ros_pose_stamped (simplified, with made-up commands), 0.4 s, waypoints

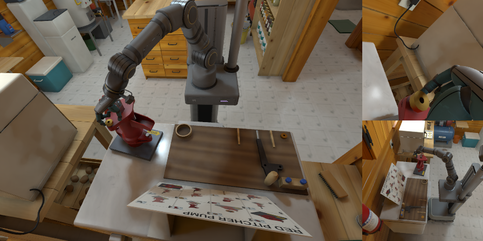R 495 -321 254, 1 0 -100, 44 -90 0, 26, tips 13 14 104, 14 69 106, 5 36 62. Base. Camera 853 20 722, -62 -14 -78, -12 99 -9
pose: {position: {x: 0.4951, y: -0.3209, z: 0.2545}, orientation: {x: 0.974, y: 0.228, z: 0.003, w: 0.000}}
gripper: {position: 0.0262}
thumb: {thumb_x: 0.0128, thumb_y: 0.0141, thumb_z: 0.1042}
index: {index_x: 0.0140, index_y: 0.0695, index_z: 0.1056}
middle: {middle_x: 0.0054, middle_y: 0.0363, middle_z: 0.0621}
base: {forward: 0.0000, left: 0.0000, turn_left: 0.000}

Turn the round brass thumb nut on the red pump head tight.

pose: {position: {x: 0.4801, y: -0.3006, z: 0.2544}, orientation: {x: 0.974, y: 0.226, z: 0.003, w: 0.000}}
gripper: {position: 0.0242}
thumb: {thumb_x: 0.0128, thumb_y: 0.0139, thumb_z: 0.1042}
index: {index_x: 0.0122, index_y: 0.0646, index_z: 0.1050}
middle: {middle_x: 0.0054, middle_y: 0.0365, middle_z: 0.0618}
base: {forward: -0.0001, left: -0.0002, turn_left: 0.000}
